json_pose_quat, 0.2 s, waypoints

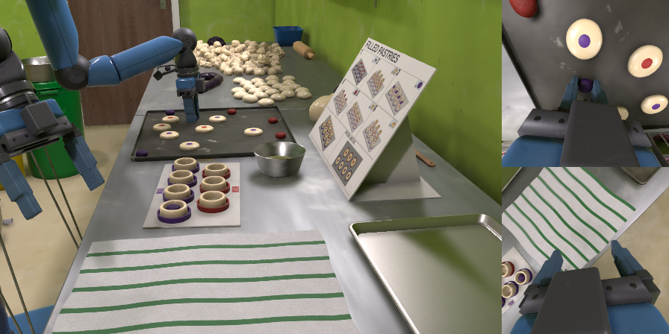R 395 -478 171, 50 -27 -82, -48 -88 0, 94. L 419 409 20, 6 -1 -100, -13 -99 1, 28. Base. Camera 681 -1099 456, -5 93 -37, 100 5 -1
{"right": {"position": [0.395, -0.478, 0.171], "rotation": [0.074, 0.925, -0.236, 0.287], "gripper": 0.094}, "left": {"position": [0.419, 0.409, 0.020], "rotation": [0.005, 0.997, -0.065, 0.031], "gripper": 0.028}, "base": [0.000, 0.000, 0.000]}

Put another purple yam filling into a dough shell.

{"left": {"position": [0.419, 0.409, 0.029], "rotation": [0.005, 0.997, -0.065, 0.034], "gripper": 0.026}}
